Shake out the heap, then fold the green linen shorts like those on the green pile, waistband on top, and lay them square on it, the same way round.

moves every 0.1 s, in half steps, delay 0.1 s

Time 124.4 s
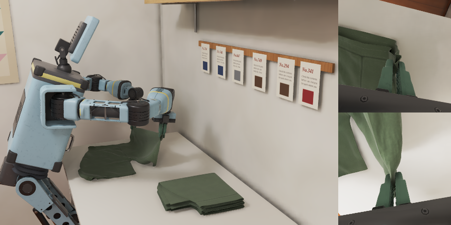C515 R485658722486599496595514526006e464607652 L440676817488599495593513534009e380612857

R459464480 L474484491
R466474482499500498500 L479488494
R474482486 L483492496
R488490492 L492496499
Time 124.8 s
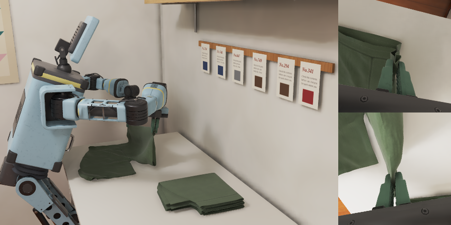C515 R476651718487599496595514526006e463604646 L435673815488599495593513534009e376611859

R497496497
L500502503
hold
hold
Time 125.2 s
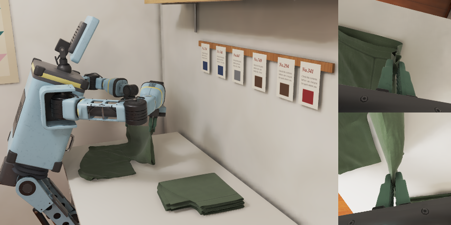C515 R474650717487599496595514526006e463604645 L434672814488599495593514534009e376611859

hold
hold
hold
hold
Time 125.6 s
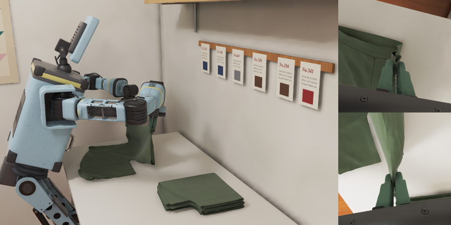C515 R474650717487599496595514526006e463604645 L434672814488599495593514534009e376611859

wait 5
R506502498 L503502503 B499500500
R510502499 L507502502 B497501500
R511500498 L510502502 B495502500
R513500499 L511500504 B494502500
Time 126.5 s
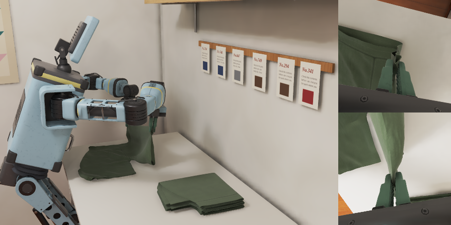C515 R475650717487599496595514526006e462604645 L434672814487599495593514535009e376611859

R516500500 L514500504 B493502500
R520500498 L517502504 B492502500
R523500499 L518502503 B491503500
R524500500 L521502503 B490503500
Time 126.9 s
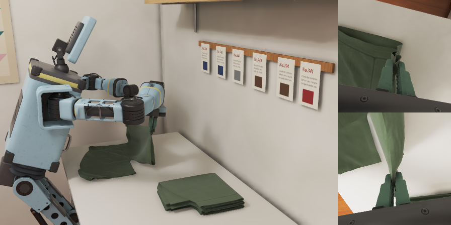C515 R474650717487599496595514526006e459604646 L434672814487599495593514534009e375611857

R525500502 L524502503 B489504500
R528500502 L527502503 B488504501
R530500500 L528502505 B487504501
R531500499 L530502503 B486504500
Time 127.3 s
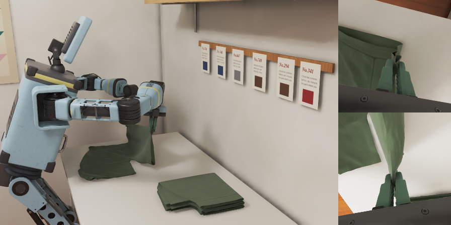C515 R474650717487599496595514527006e455604648 L434672814487599495593514535009e373611855

R534502499 L531500502 B485504500
R534500499 L531500505e524494485 B485505500
R534500499 L534502505 B485505500
R535500501 L534502505 B484505500
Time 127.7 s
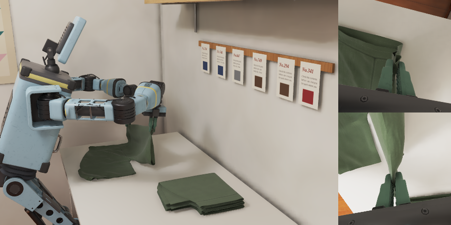C515 R474650717486599496595514527006e449604650 L434672814487599495593514535009e371611851

R535500501 L532502503 B484505500
R537500500500500500500 L532500503 B484505500
R535500501 L534500505 B485505500
R535500501 L535502504 B485505501
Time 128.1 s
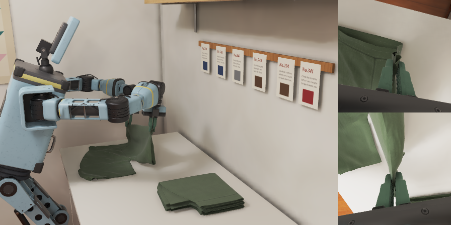C515 R474650717486599496595514527006e442603654 L433672814487599495593514535009e369611847

R537500500 L534502505 B485504501
R534500499 L531500505 B485504500
R531500499 L530500503 B486504500
R531502499 L530500503 B486505500
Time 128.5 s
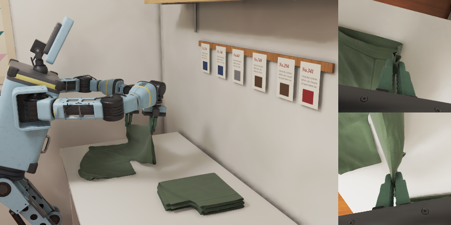C515 R474650717486599496595515527006e436602658 L434672814487599494593514535009e367611842

R530502500 L528502505 B487504500
R527500500 L527502506 B488504500
R526500499 L525500504 B489503500
R526502499 L523500501 B490503500
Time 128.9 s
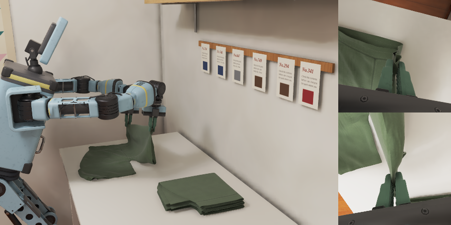C515 R474650718486599496595514527006e430602663 L433672815487599495593514535009e366611836

R523500499 L518502503 B491503500
R518500500 L517502504 B492503500
R516500500 L514502504 B494502500
R513502497 L511502504 B495501500
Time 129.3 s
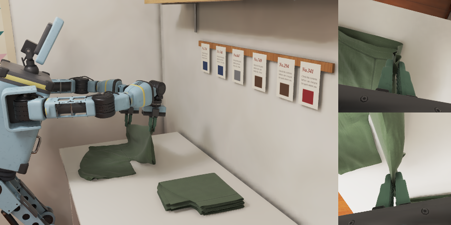C515 R474650718486599496595514527006e426601667 L433672815487599495593514535009e365611832

R511502498 L510502502 B496501500
R509502498
L503500503
hold
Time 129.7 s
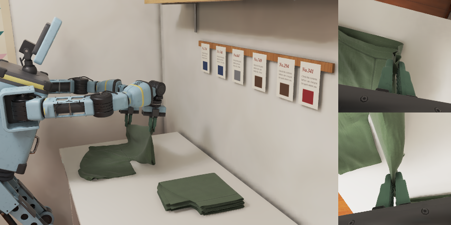C515 R474650717486599496595514527006e424601669 L433672814487599495593514535009e364611830

hold
hold
hold
hold
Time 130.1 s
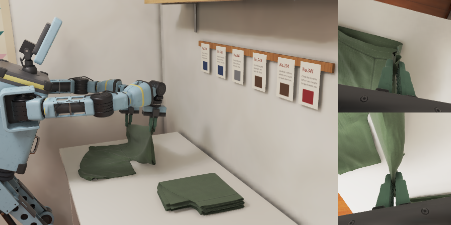C515 R475650718486599496595514527006e424601669 L434672814487599495593514535009e365611830

L500502503
hold
hold
R500500500500500500500 L500500500
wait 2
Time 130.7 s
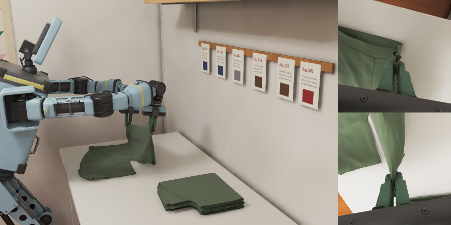C515 R474650718486599496595514527006e424601669 L434672814487599495593514535009e365611830

hold
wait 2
R488500495 L494496500
R474500488500498497500 L487490498500500497500
R460502482502496493500 L479484494503500495500
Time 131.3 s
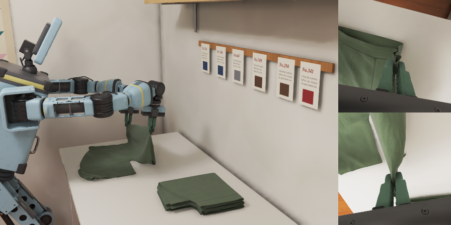C515 R473650717487599496595514527006e424601667 L433672814488599495593513535009e364611830

R449502478502496493500 L474484491505500493500
R445504477502496493500 L469488490503500492500
R447506480503496492500 L467492489503500492500
R449508481503496492500 L464494489503500492500
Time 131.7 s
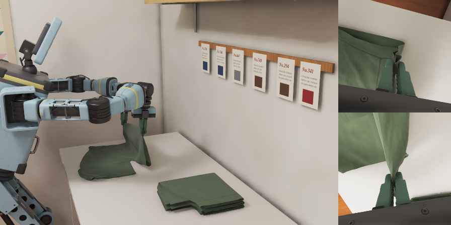C515 R462651713493600497595507530006e423603652 L427669812493600498593507535009e359610838

R450508480503498492500 L463496488502500490500
R452510481504498489500 L458500486502500490500
R456516483505500488500 L456504486504500489500
R459526483505500488500 L451510484505500488500e461498532
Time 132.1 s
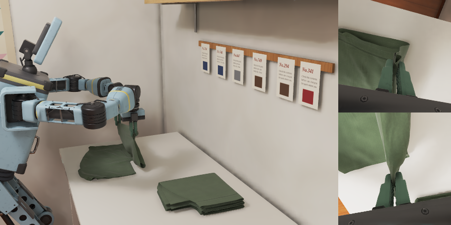C515 R451653709501600501595499532006e420605639 L419668809501600500594499535009e351610845

R460534485504500486500 L447516482507500486500
R461540486504500486500 L450520483507500486500
R461540486504500486500 L454522484504500486500
R461538486504500486500 L460520485504500486500
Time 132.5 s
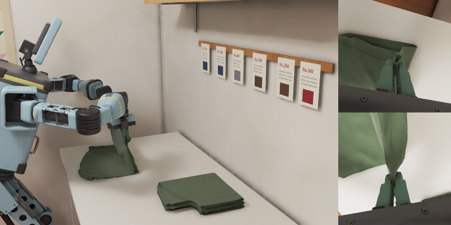C515 R443660706511599504594488532006e416608630 L408672805512599504593488535009e343611851

R461536486504500486500 L463520488505500488500
R461538486504500486500 L465520488505500488500
R461538486505498488500 L467522489505500488500
R461536486504498489500 L469522490504500489500
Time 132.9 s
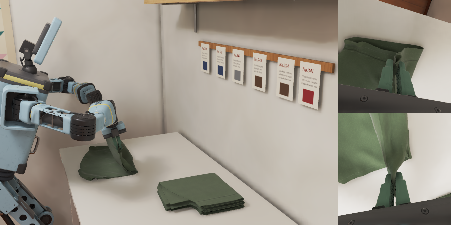C515 R434668703522597508592477531006e412612623 L400676803522597508591477534009e337614855

R461536486502498487500 L469524490504500489500
R461536486502498487500 L471524491505500488500
R461538486502498487500 L471524491505500490500
R464538486504498489500 L474524491505500490500e490512504
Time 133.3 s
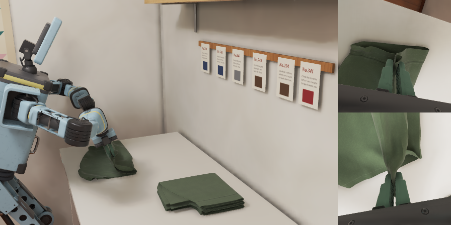C515 R425676700530595511589468532006e408616617 L394682800530595511589468533009e332618856

R464538486504496489500e484514485 L475526493504500489500
R463538488504496489500 L478526493504500489500
R463538488501498489500 L482526495505500490500
R461540486502498490500 L483530496505500490500
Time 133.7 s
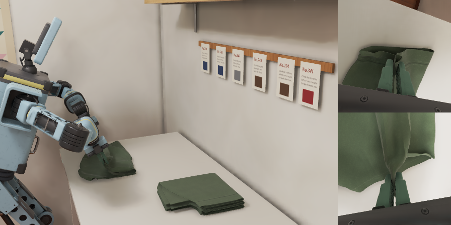C515 R417684697538592514585460533006e405620614 L388687799538592514586460532009e330621857

R463538488502496490500 L486528496505500490500
R471532488501496492500 L489522496502500493500
R479522492500498494500 L495518497502500496500
R489512496
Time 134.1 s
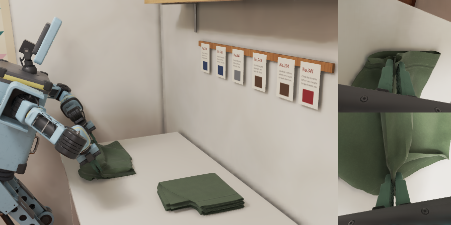C515 R410692695543589516582454534006e401626612 L386693798543589516583454531009e328626856

hold
hold
L498500501
hold
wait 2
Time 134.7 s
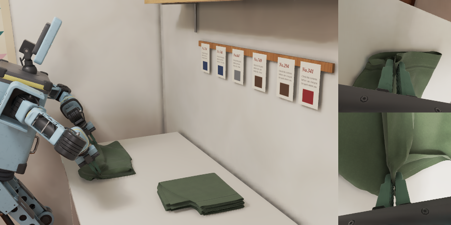C515 R409693695544589516582454534006e401627612 L386693798544588516583453531009e328627856

hold
R500502503502500499519 L502502499500500500516
R498506504 L502504496
L502502496
hold
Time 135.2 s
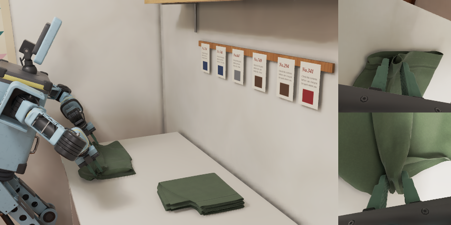C515 R408694695544588517581453534025e400627612 L386694797544588516583453531025e328627855

hold
L500500500
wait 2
B496500500
B483500500
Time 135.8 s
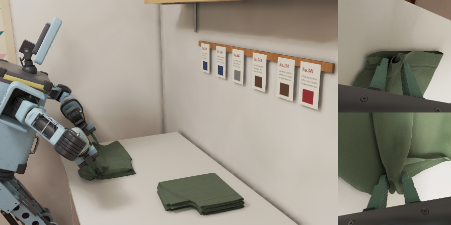C515 R408694695544588517581453534025e401627612 L386694797544588516583453531025e328627855

B468500500
B458500500
B458500500
B468500500
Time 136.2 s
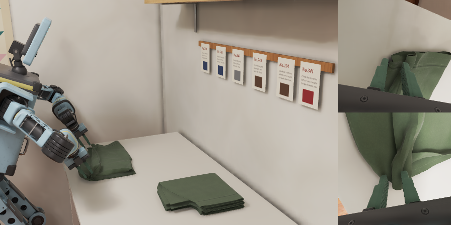C515 R395694690544588517581453534025e390627608 L372694792544588516583453531025e317627851

R507502502498500501500 L505504503500500500500 B484500500
L508504503
hold
hold
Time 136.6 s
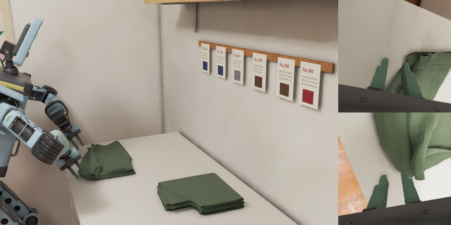C515 R389694688544588517581453534025e381627605 L367694790544588516583453531025e308627848

hold
hold
hold
hold
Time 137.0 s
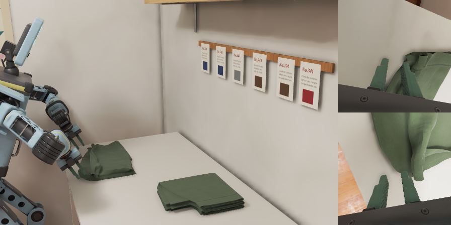C515 R389694688544588517581453534025e382627605 L367694790544588516583453531025e309627848

R500490500498500507500 L502490496498500504503
R497478500495500512506 L501478492495500510506
R497466503492500521500 L504464486495500515500
R497456505490500528506 L508454482493500519505
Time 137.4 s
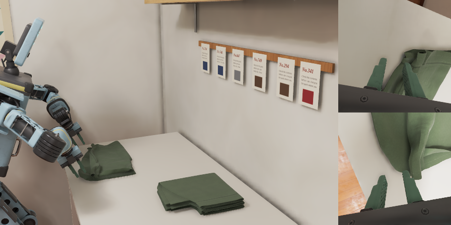C515 R389691688538591514584460535031e382626605 L367691789540591515585458532031e310626848

R498450510490500528500 L513448478491500524500
R499446511490500525506 L513446475491500524506
R505444514491500524500 L517444474491500524500
R510442518491500524505 L522444473490500525505
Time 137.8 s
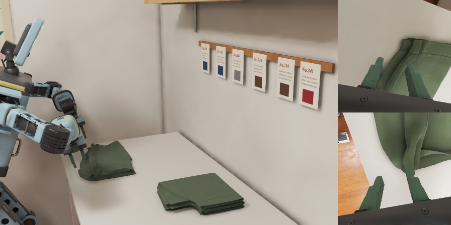C515 R389679690519598507590479538041e387619609 L370679784524597509591475534042e317620846

R514442522493500522500e529466533 L527442471490500525500e548464473
R518442524494500521503 L530442471490500525503
R517450522493500517500 L527450473492500521500
R512464516496500511500 L520464480495500515500
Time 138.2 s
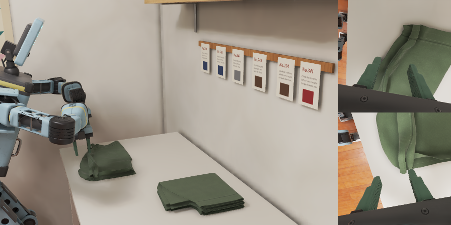C515 R393666695504600502592496538049e393613616 L376666778505600502594494535049e328612841

R505482509 L509480489497500508500
R503494503498500501500 L502494496
R500500500
R500500500500500500500
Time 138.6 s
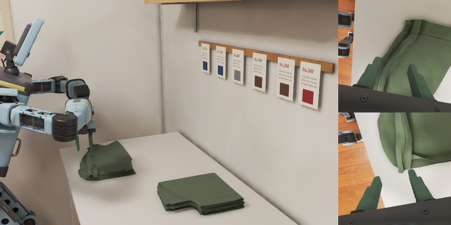C515 R394663697500600500592500538049e395611619 L377663776500600500594500535049e332611838

hold
hold
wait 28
R500512494500498500497 L503512513
R504526489500498500492 L507524526500500500497
